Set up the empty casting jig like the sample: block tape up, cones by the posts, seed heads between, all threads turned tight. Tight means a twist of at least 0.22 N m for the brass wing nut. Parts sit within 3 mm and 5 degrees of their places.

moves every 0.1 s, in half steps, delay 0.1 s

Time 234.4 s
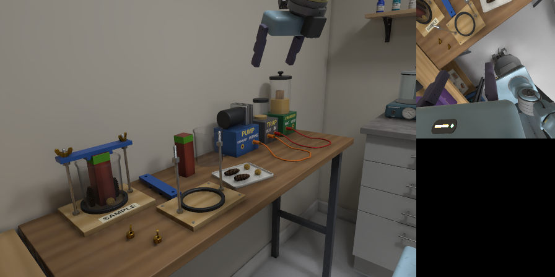C516 R540505400482590539591501541072e629464361

hold
R500496500
R500482500e500482500
R500466500e500464500
R500456500e500456500
R500448500e498458499
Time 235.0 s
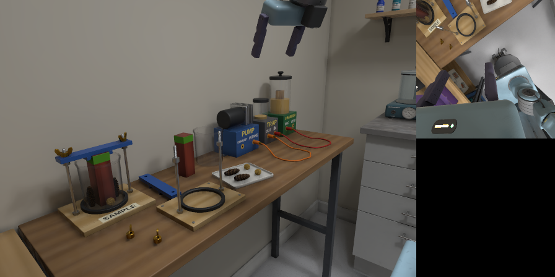C516 R540500400482590539591501541072e629460361

R500450500e498460499
R500460500e500460500
R500464500e500460500
R500462500e500460500
R500466500e500460500
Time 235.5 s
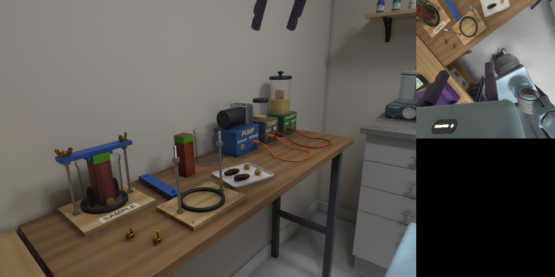C516 R540487400482590539591500541072e629449361

R500478500e502464501
hold
hold
hold
hold
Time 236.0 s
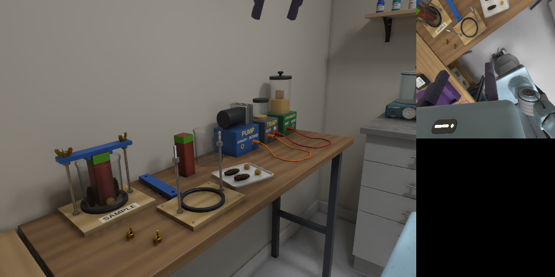C516 R540483400482590539591501541072e629442361

hold
B503500500
B513500500
B528500500
B540500499
B543500499
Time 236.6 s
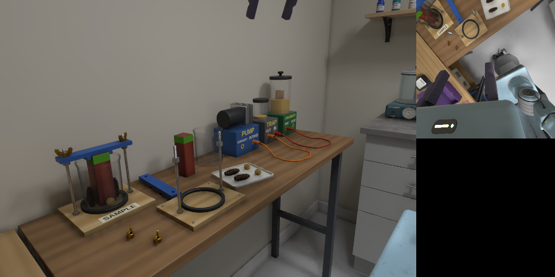C516 R537483403482590539591501541072e625442365

B537500500
B520500500
hold
hold
hold
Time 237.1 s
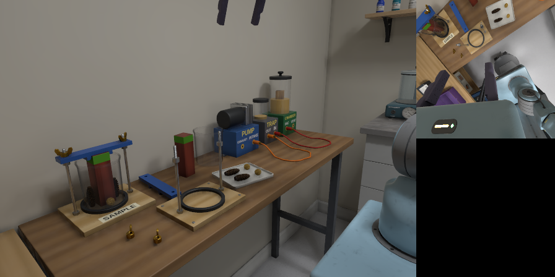C516 R525483414482590539591500541072e614442375

hold
hold
hold
hold
R496520521500506500460
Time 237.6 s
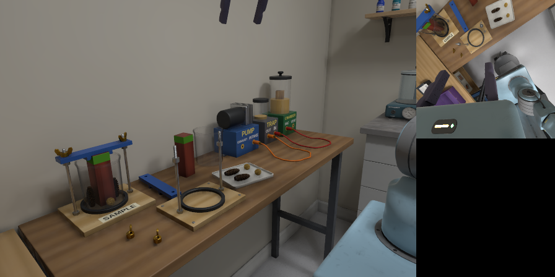C516 R526483414482590539591501541072e614442375

R491542547500514500460
R486558567498520499460
R485568576498522499464
R483572579501522498500
R484572580503522499500
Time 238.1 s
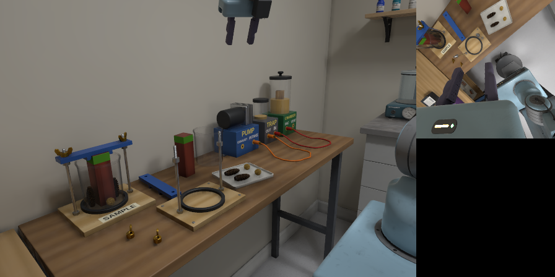C516 R523495427488591540596500528035e602440371

R487570577502524501500
R487566577502524501500
R484568580503522499500
R483572582503522499500
R485574583504524500500
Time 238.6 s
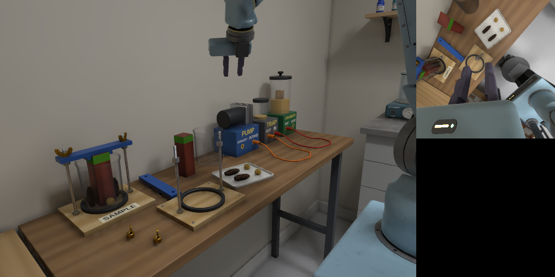C516 R519512446497590543600499508026e566444364

R484576585504524500500
R482576584503524502500e404560557
R482576584503524502500e412566560
R483574582506524502500e421570564
R482574584506522502500e429576566
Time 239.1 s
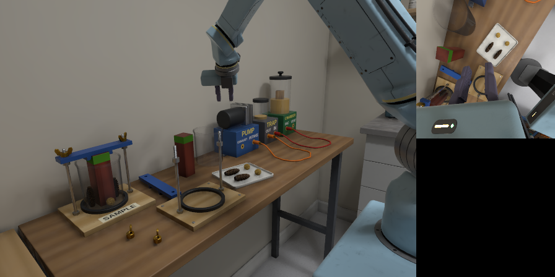C516 R515535471508588546599499483026e539459378

R482574584506522502500
R482576584506524502500
R485568576506522502500
R488558563506518502500
R490544546504512500500
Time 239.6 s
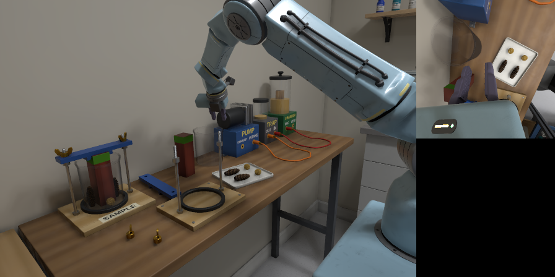C516 R510554494519586548592501462026e522482396

R493526526502508501500
R497512512502504501500
R498504506
hold
hold
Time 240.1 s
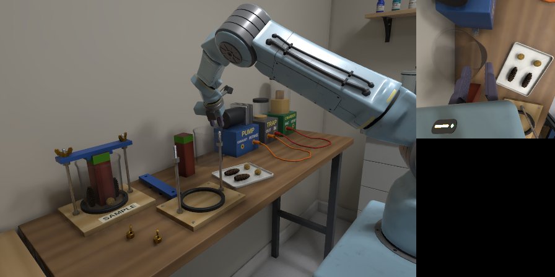C516 R509561501522585548589503455026e519490402

hold
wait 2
R508520510
R514538519
R514544526
R508538524
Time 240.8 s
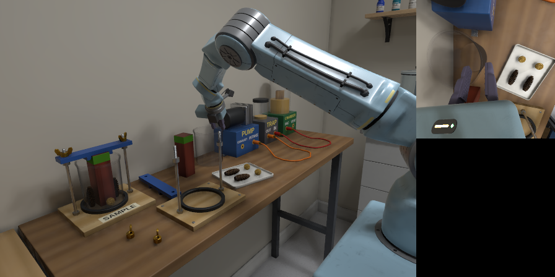C516 R510564502522585548589503455026e519493405

R505536522e494532520
R502530520
R498520515
R495510511
R495504504
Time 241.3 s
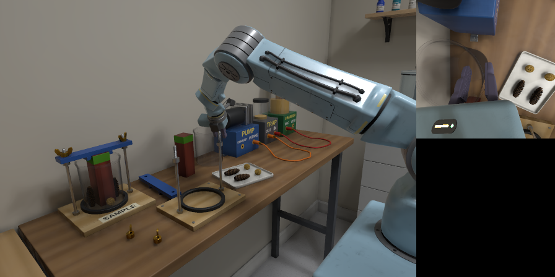C516 R512574509522585548589503455026e518500411

hold
R500500500
R500500500500500500480
hold
hold
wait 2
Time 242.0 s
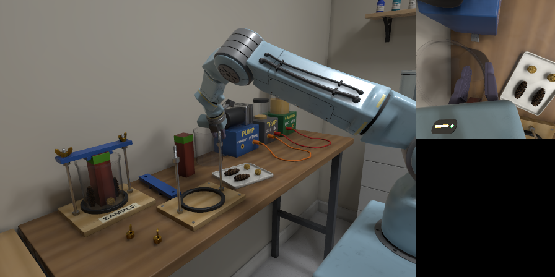C516 R511575509522585548589503455026e518501411

hold
hold
R500500500500500500497
hold
hold
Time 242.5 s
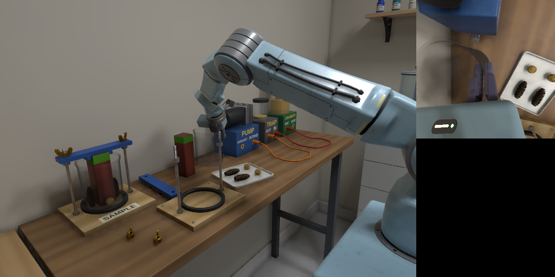C516 R511575509522585548589503455005e518501411

hold
hold
R504476498
R511450490
R529432473
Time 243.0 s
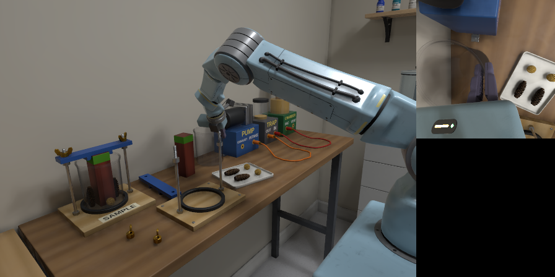C516 R511573509522585548589503455004e519499411

R541422458
R540410459
R532400468e526434455
R513398473
R493406467500498500500
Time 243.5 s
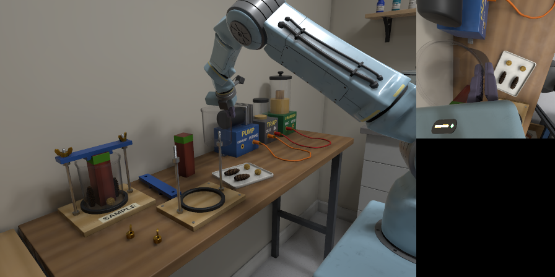C516 R520550501521585549590503456004e525480400

R477434443500496500500
R466468416500494500500
R456488401500492500500e494472413
R459498398500492500500
R459502398500492500500
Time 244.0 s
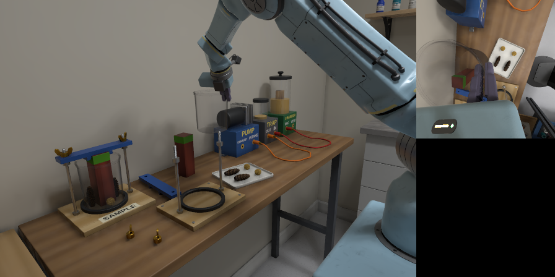C516 R515535485519585549591503459004e528469382

R460500399498492499500
R459500398498492499500e505488418
R459500398500492500500
R458504399500492500500
R463512405500490500500
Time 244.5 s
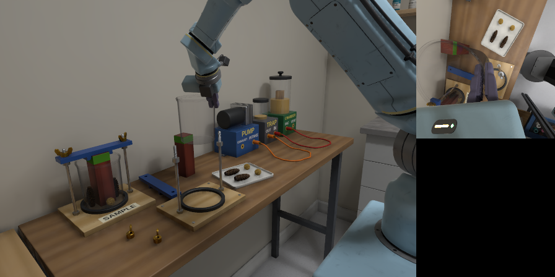C516 R502535453514585551595503468004e530464359

R471544430500488500500e495510449
R482576450500486500500
R503594466498488499500
R526594467500492500500
R537576464
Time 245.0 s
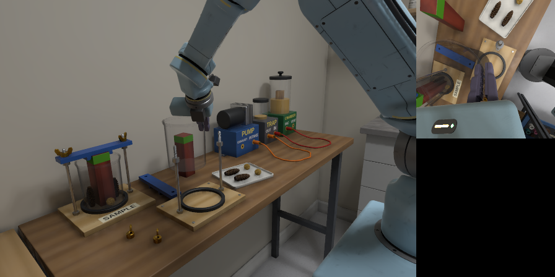C516 R497550435509585552598503478004e529466348

R536554462500498500500
R529534473
R517518485
R507508493
hold
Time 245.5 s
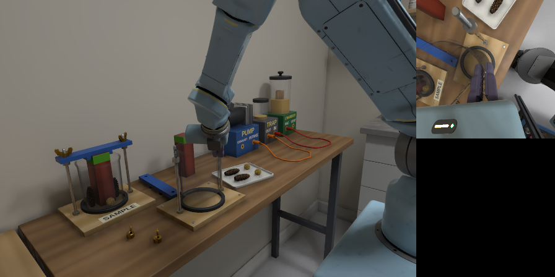C516 R505563428508585553598503480004e528468344

R503502499
hold
R500500500
hold
hold
R501510503
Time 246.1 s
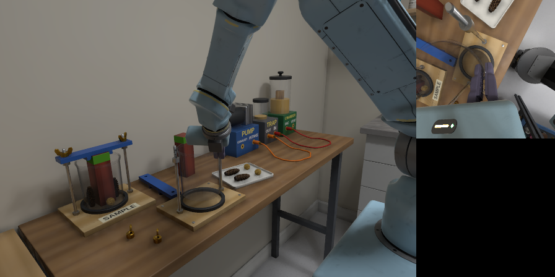C516 R506564427508585553598503480004e528468344

R501522506499500502500
R500524504
R500520500
R500514500
R499512502
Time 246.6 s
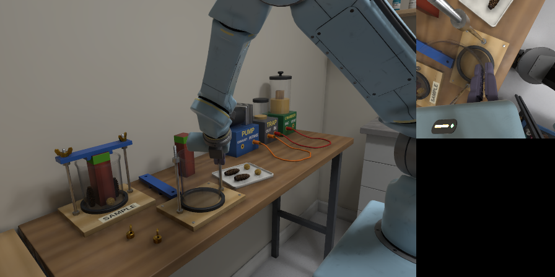C516 R506569428508585552598503480004e525470346

R497510501
R497508501
hold
hold
R499504502500500500516
hold
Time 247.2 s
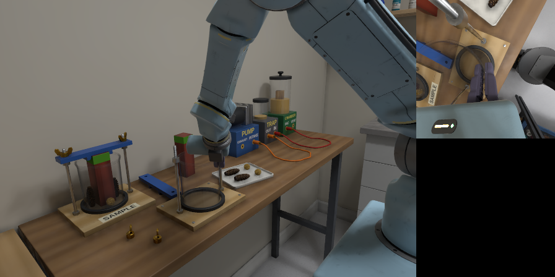C516 R505571428508585552598504480004e524471347

hold
hold
hold
R500500500
R503500499
R508500498
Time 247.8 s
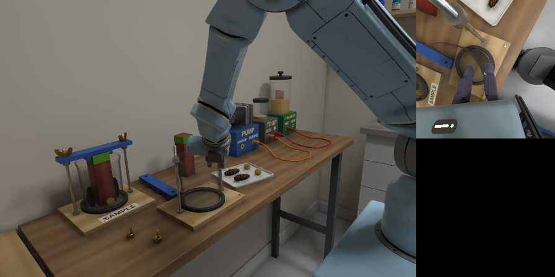C516 R505571428508585552598504480022e524471347

R511500498
hold
hold
hold
R500472500e512490489
R501442503497502501514e532472487
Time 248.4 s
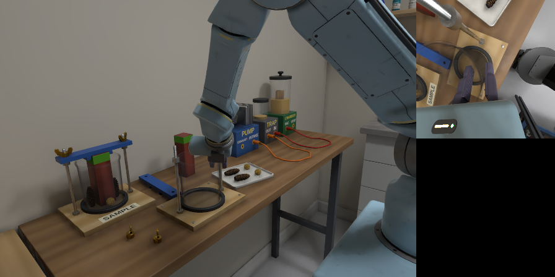C516 R507571428508585552598504480022e524471347

R505424518490508512500e557444522
R510420540483512523500e573430561
R514432559477518528500e572438584
R516448567475520532500e566454597
R518466568474520529500
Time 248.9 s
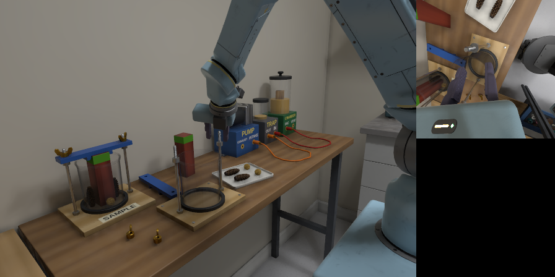C516 R509553436499591541594515470036e539457357

R518482564475518524500
R514494559476518523500
R513508558473518523500
R513536551471520524500
R511558545469520523500
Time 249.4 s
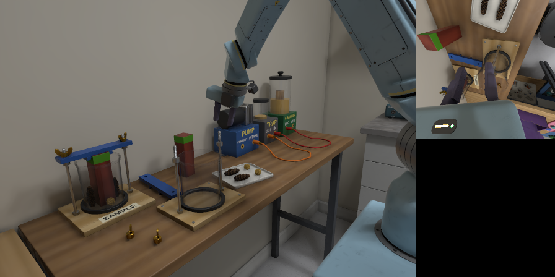C516 R513549453482596520582526449036e549453381

R511576543464522522500e489544600
R513588544462524523500e485560609
R513596544458524521500
R513598544458524518500
R511590538460522515500
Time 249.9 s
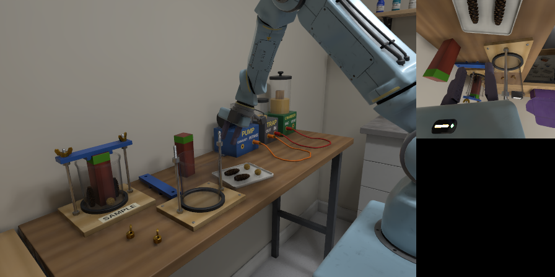C516 R516570465463593493563519425036e547467410

R510576533464518512500
R507552523473512509500
R505532515485508505500
R501516506493504503500
R502508501
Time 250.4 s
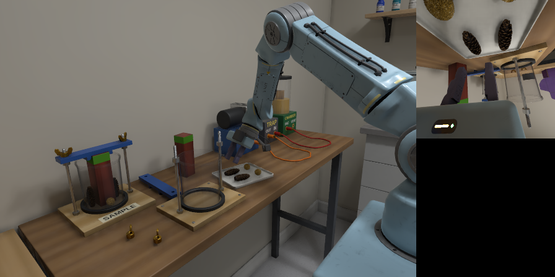C516 R518587473452583473550501413036e549485431

hold
hold
hold
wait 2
R502516504498494499494e511512516
R505534508498490499500e521524530
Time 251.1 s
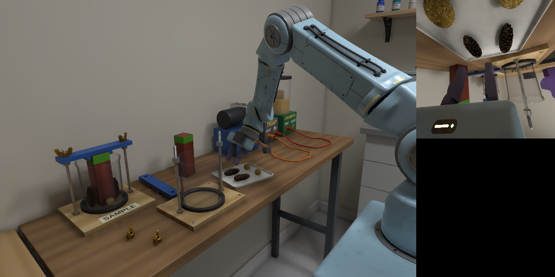C516 R518588473451583473550501413036e549486432

R505538508e523524531
R501534503500498500497e520520525
R499524502e512514515
R499516502
hold
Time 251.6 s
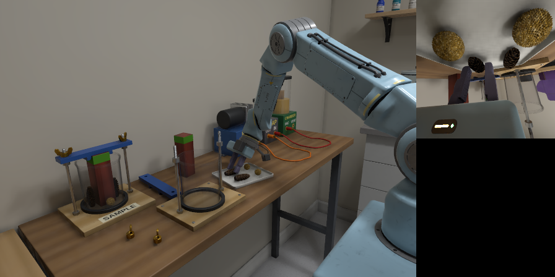C516 R519597475453583470554499416027e554492439

hold
R500500500500500500492
hold
hold
R500500500500500500497
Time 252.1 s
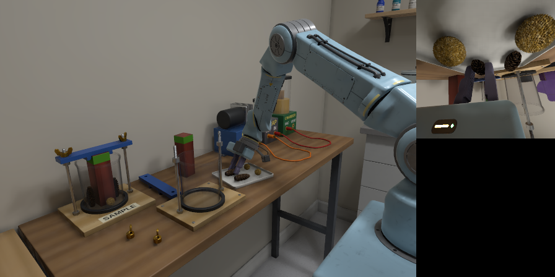C516 R518598475453583470554499416020e554492439

hold
hold
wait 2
R498480503497506498500
R497464505490516496500
R496470507480534494500
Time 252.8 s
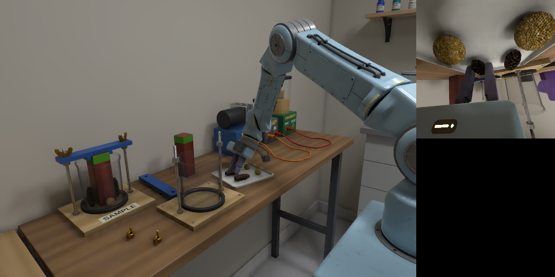C516 R518596475453583469552498415020e554492439

R496486507467550488500
R495492504461556487500
R495492504461558487500
R495492504459558486500e480510494
R493492503459556486500
